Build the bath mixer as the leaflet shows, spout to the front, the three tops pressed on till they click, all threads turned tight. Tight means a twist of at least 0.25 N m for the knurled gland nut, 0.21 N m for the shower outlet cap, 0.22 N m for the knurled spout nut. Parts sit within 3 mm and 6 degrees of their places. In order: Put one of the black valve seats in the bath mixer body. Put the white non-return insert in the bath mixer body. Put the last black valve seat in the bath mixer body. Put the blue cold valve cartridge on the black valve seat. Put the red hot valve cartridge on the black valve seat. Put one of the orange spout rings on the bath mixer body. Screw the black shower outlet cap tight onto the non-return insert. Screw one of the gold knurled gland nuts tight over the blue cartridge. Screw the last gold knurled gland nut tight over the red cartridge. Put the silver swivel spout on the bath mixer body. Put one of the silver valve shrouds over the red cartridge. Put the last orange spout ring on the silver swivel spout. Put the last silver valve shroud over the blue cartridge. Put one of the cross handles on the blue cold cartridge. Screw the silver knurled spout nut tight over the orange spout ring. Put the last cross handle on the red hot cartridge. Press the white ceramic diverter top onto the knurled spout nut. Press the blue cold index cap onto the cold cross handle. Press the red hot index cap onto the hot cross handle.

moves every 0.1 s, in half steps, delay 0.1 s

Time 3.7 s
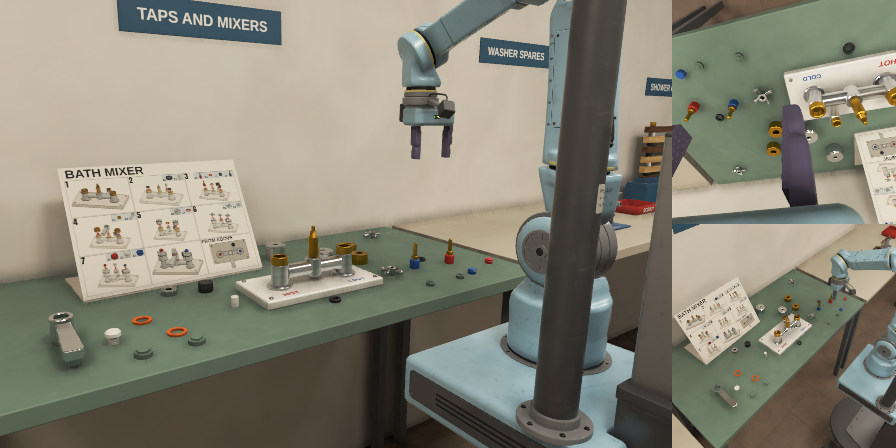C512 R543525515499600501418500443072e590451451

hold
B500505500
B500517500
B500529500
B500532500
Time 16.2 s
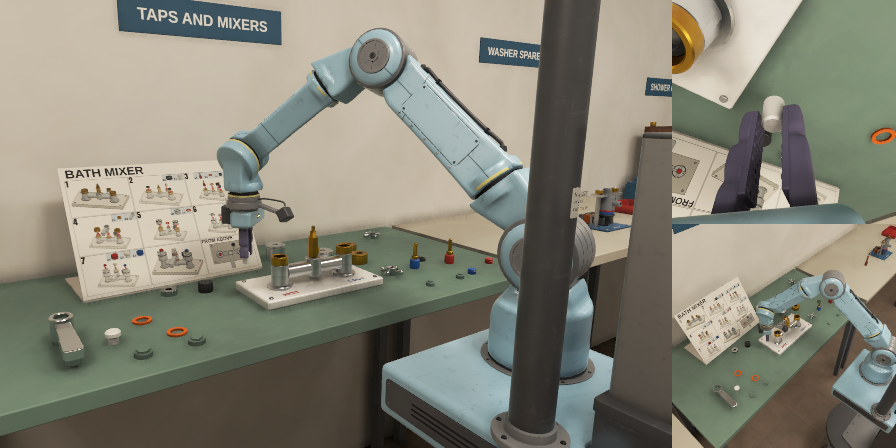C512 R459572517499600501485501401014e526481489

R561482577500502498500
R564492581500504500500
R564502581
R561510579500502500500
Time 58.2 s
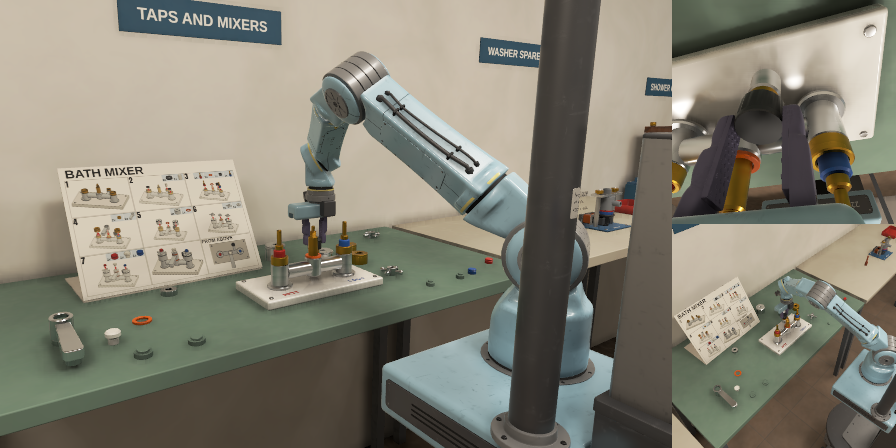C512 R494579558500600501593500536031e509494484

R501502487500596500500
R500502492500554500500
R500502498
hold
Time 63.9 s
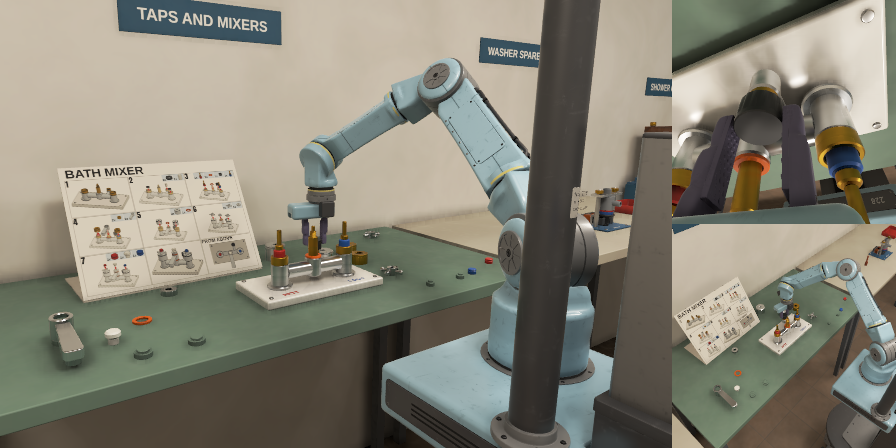C512 R494579558500600501590500543032e557492522

R502500500500508500500
R502500493500544500500
R501500487500580500500
R500500485500598500500
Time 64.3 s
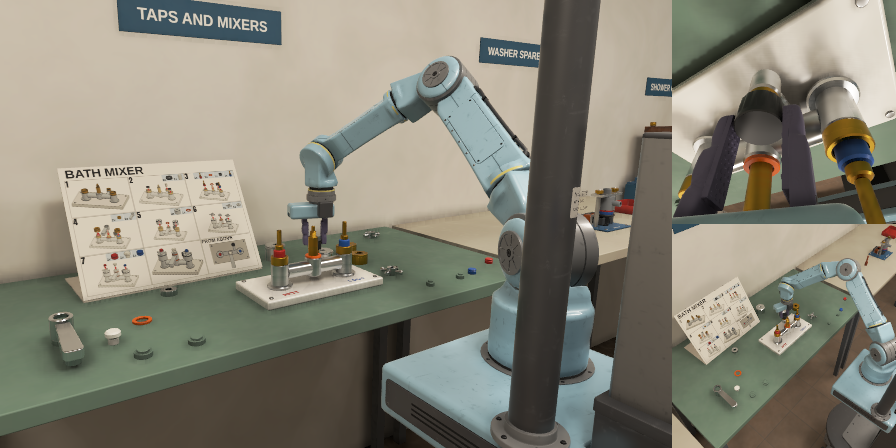C512 R494579557500600501599500513031e556490520

R498500484500602500500
R494500485500604500500
R493500487500604500500
R489500488500606500500
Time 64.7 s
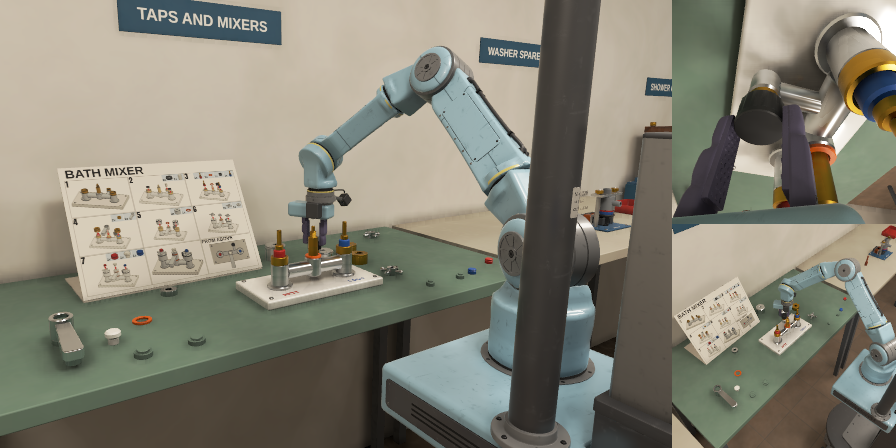C512 R493579554500600501580501440031e551486514

R487500491500608500500
R486500493500608500500
R484500496500610500500
R483500498500612500500
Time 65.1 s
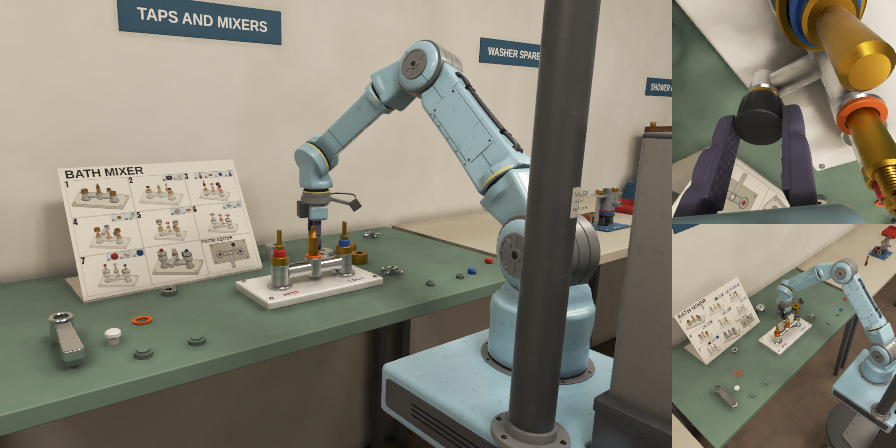C512 R490579553500600501510501401031e544485509

R484500502500612500500e471502485
R485500506500612500500e472504487
R487500507500612500500
R488500511500612500500
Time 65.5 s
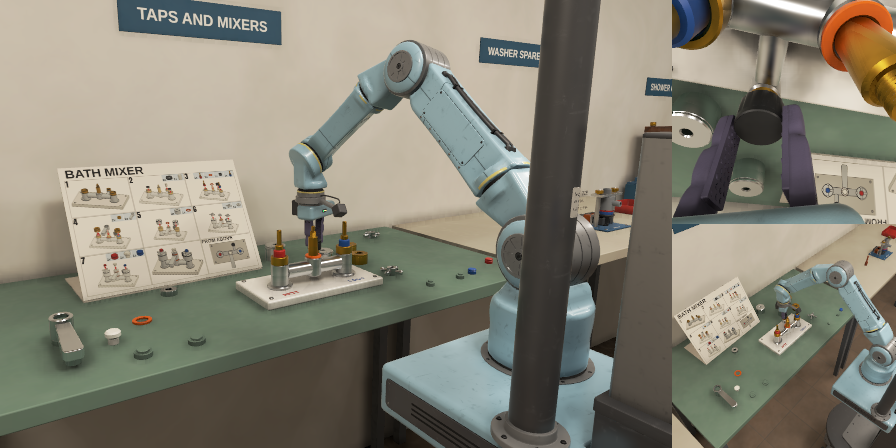C512 R487579554500600501432501426031e537485505

R491500513500612500500
R493500514500612500500
R498500515500612500500
R502500514500612500500
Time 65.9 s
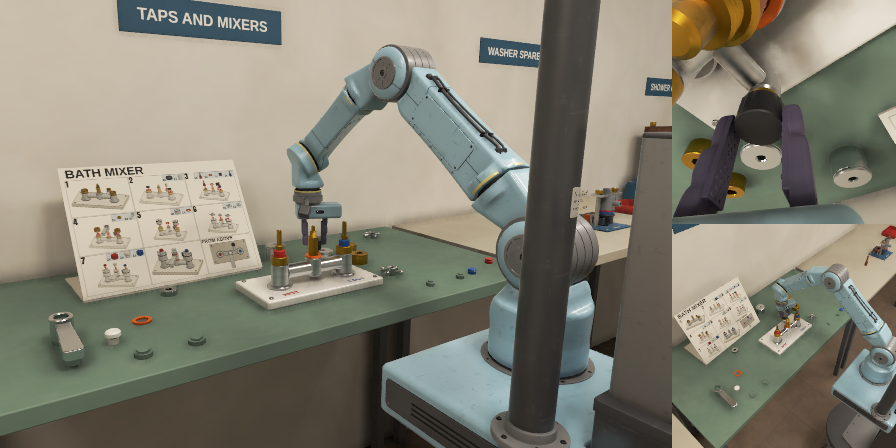C512 R486579557500600501400500502031e530487502

R503500514500612500500
R507500513500614500500
R509500512500614500500
R513500509500612500500
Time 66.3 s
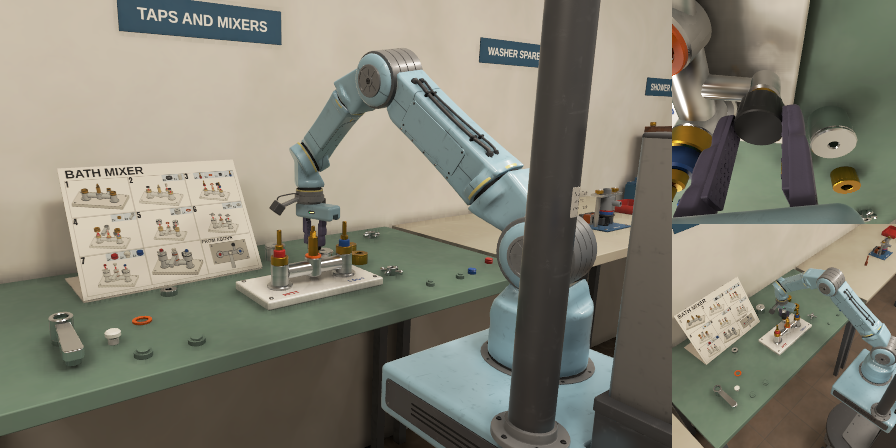C512 R488579559500600501435499576031e524488498

R514500507500612500500
R515500502500614500500
R515500500500614500500
R514500497500612500500
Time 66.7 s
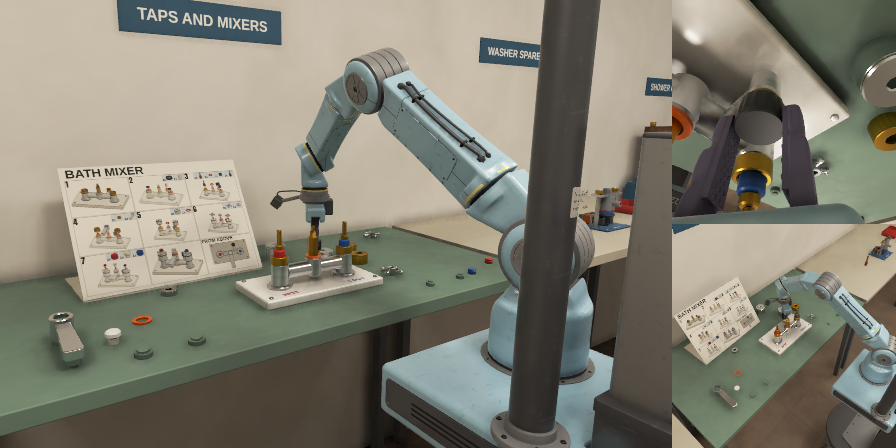C512 R491579560500600501514499599031e519490493

R513500495500612500500
R512500491500612500500
R510500489500612500500
R507500486500614500500e470514471
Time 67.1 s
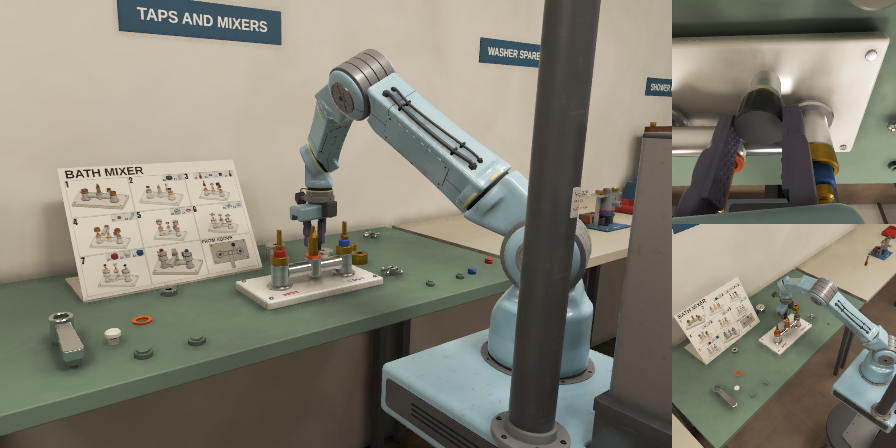C512 R493579558500600501583500556031e512492487

R504500484500614500500
R501500487500590500500
R500500494500546500500
hold
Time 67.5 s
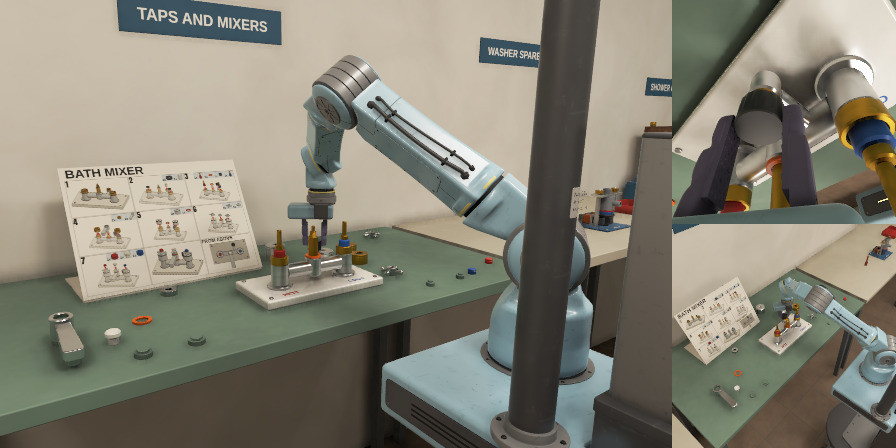C512 R494580556500600501600501496031e506496482

hold
R500500500500500500510
R500500500500500500507
hold
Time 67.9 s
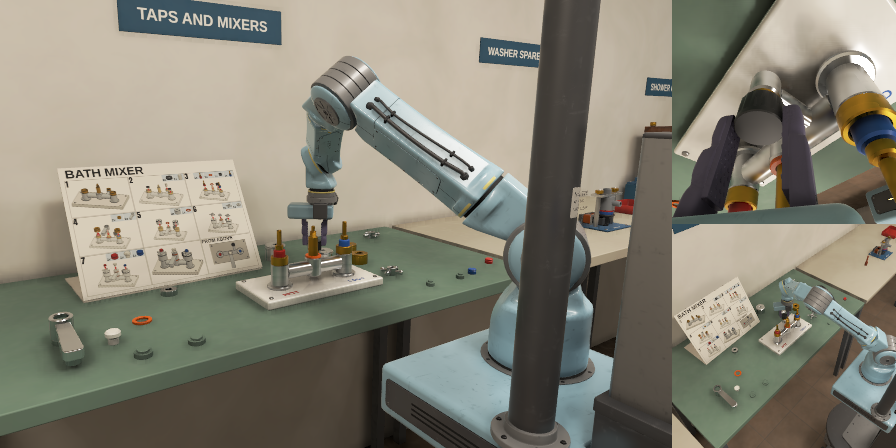C512 R494580556500600501600500495038e506496482

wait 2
R502500500
R504500501500496500500e495506497
R503500505500468500500e497506503
R501502510500434500500
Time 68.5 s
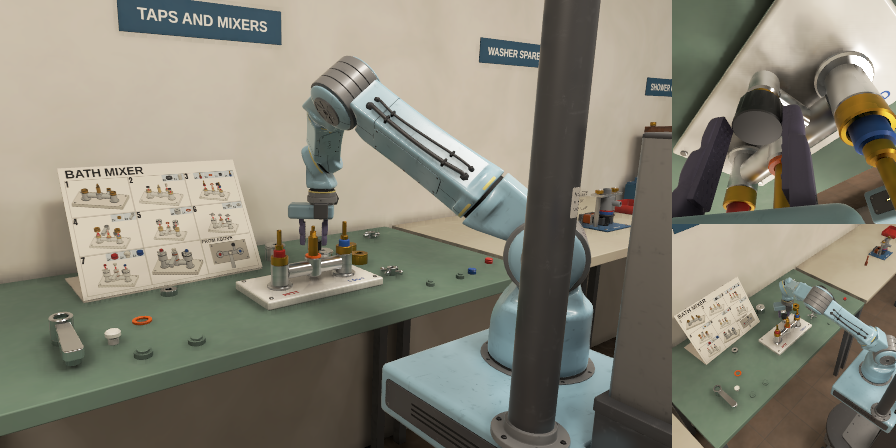C512 R494580556500600501600500500039e506496482

R498500515500414500500
R494498516500400500500
R489500515500388500500
R487500514500384500500
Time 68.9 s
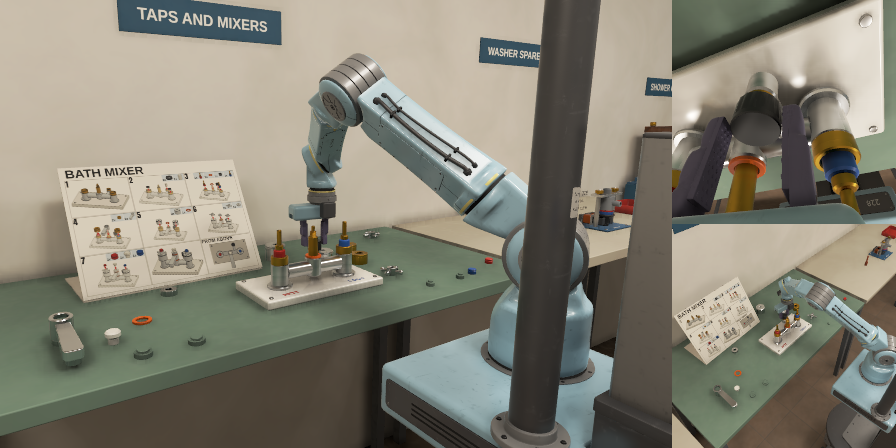C512 R493580559500600501577500563039e512493488

R484500510500382500500
R481500505500380500500
R482500501500380500500
R481500497500382500500
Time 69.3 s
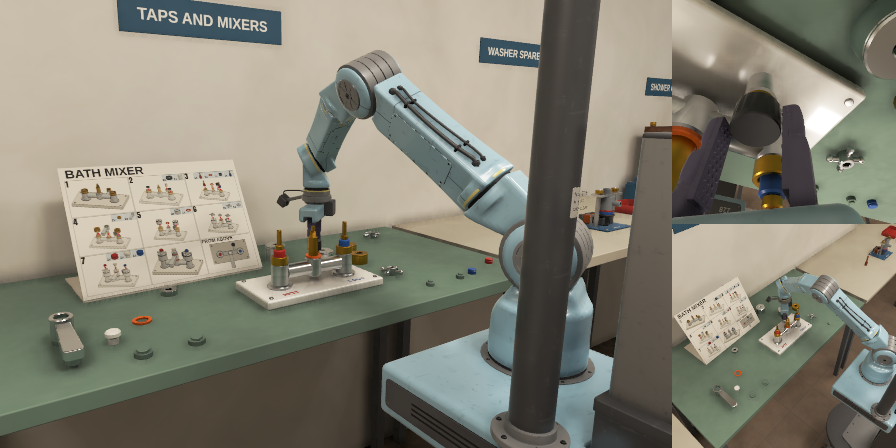C512 R490580561500600501499499600039e519491494

R482500492500382500500
R485498489500382500500
R488498486500380500500
R490500484500382500500
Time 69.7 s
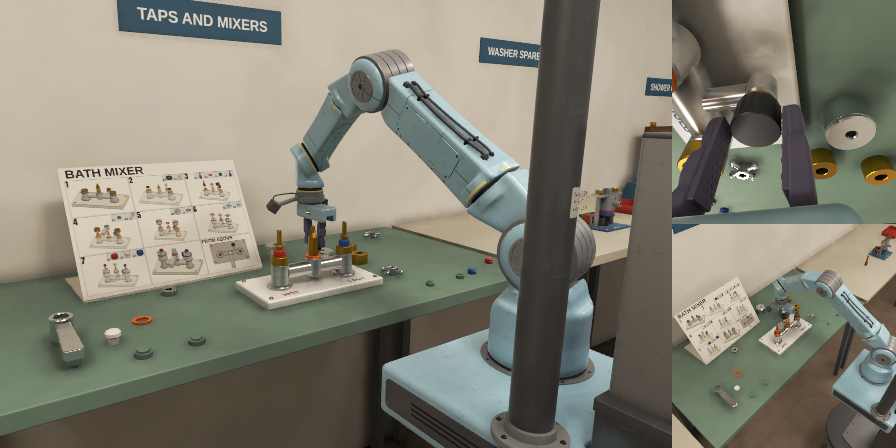C512 R486579559499600501421499562039e525489498

R493502481500382500500
R499500480500380500500
R503500481500380500500
R506500484500382500500
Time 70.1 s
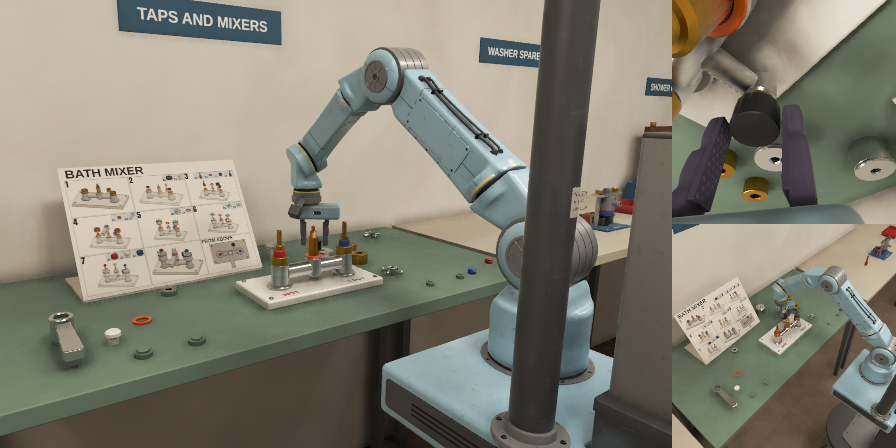C512 R485580555499600501403500477039e531486502

R511500485500382500500
R515498486500380500500
R518500489500382500500
R517500496500386500500
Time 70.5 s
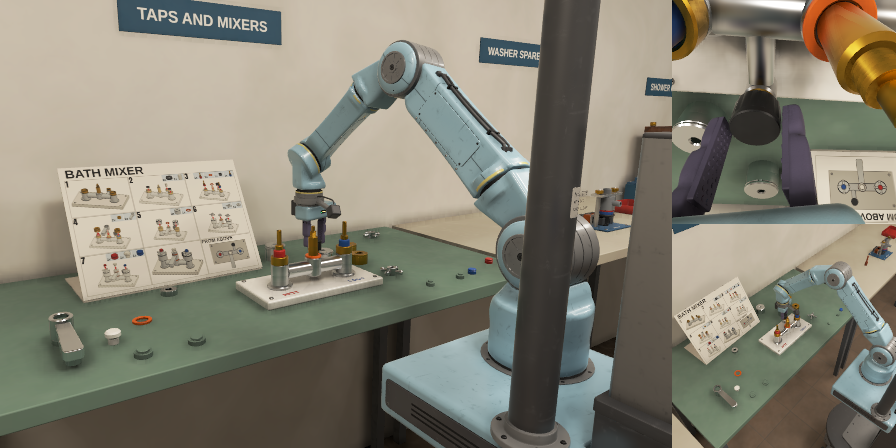C512 R488579552500600501457501410039e539484506

R518500499500388500500
R517500502500390500500
R516502504500390500500
R515502509500394502500
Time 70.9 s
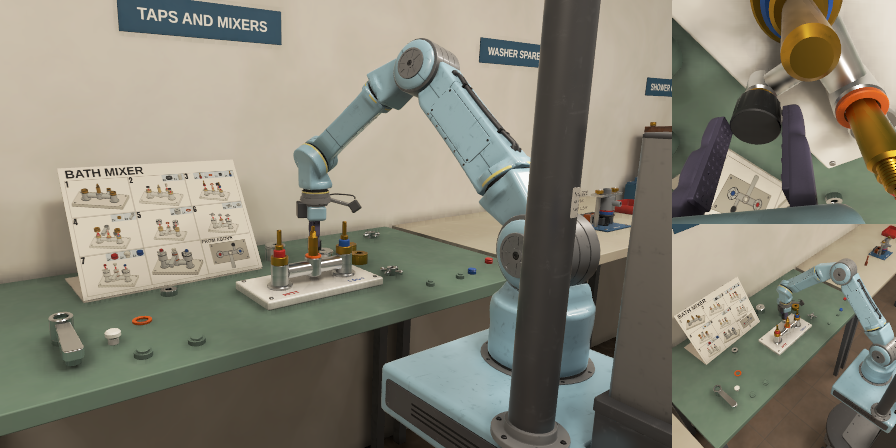C512 R492580552500600501540501408039e547485511

R513500511500396502500
R510498514500398500500
R506500515500396500500
R502502514500410500500
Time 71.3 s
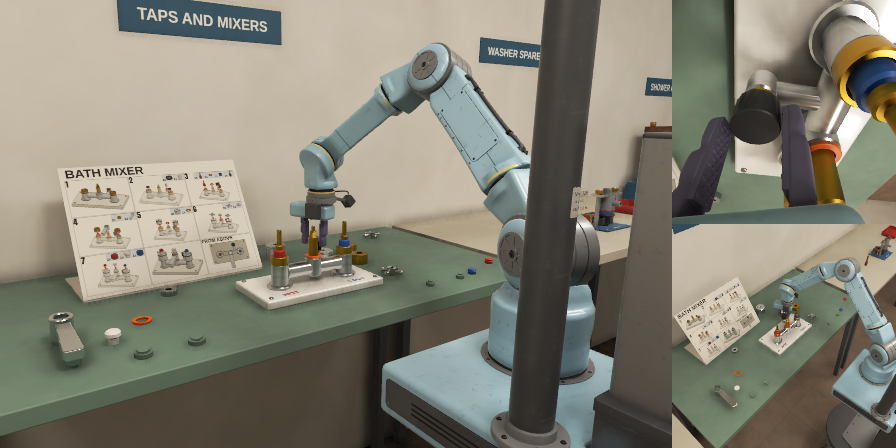C512 R494580555500600501593501464039e553487516

R500500508500450500500
R500500502500484500500
R500500500
hold
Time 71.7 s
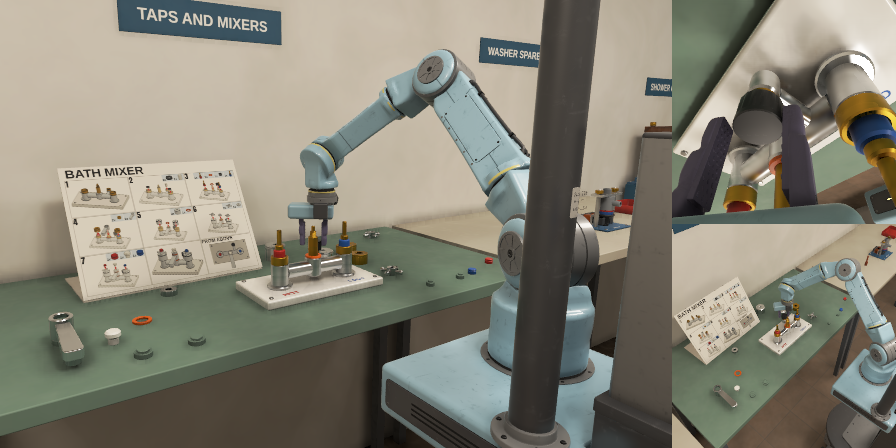C512 R494580556499600501600501495039e554488517

R500500500500500500461
hold
hold
hold
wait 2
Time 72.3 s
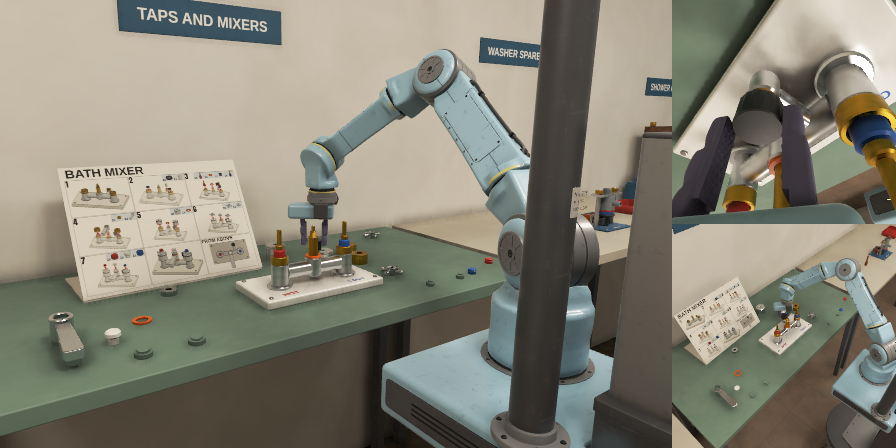C512 R494580556499600501600501495032e554488517

hold
hold
R501500498498514500500
R498500492498552500500
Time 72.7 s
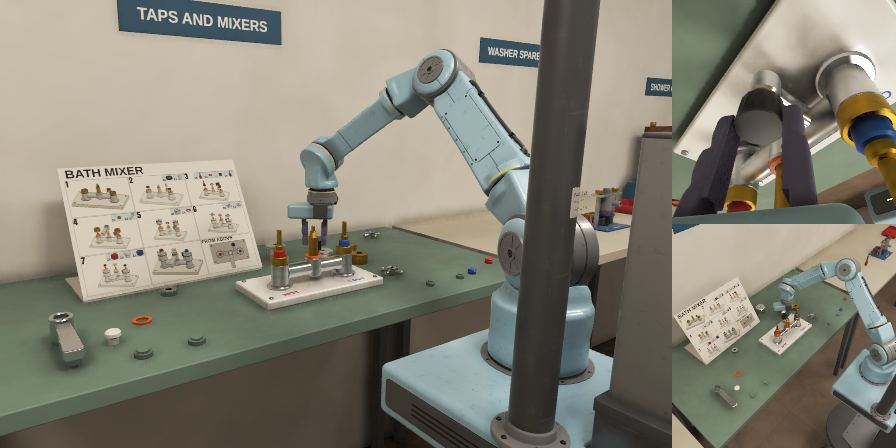C512 R494580556499600501600501494032e554488517

R495500489500586498500
R493500487500602498500
R491500488500606498500
R487500491500608498500
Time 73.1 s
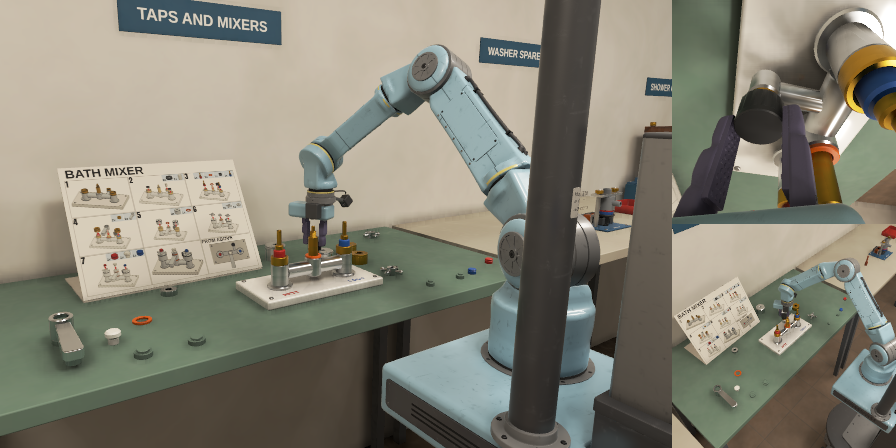C512 R493580554499600501576501436031e549485512

R486500493500608498500e472496480
R484500496500608498500e470498481
R485500498500610500500
R484500502498614500500
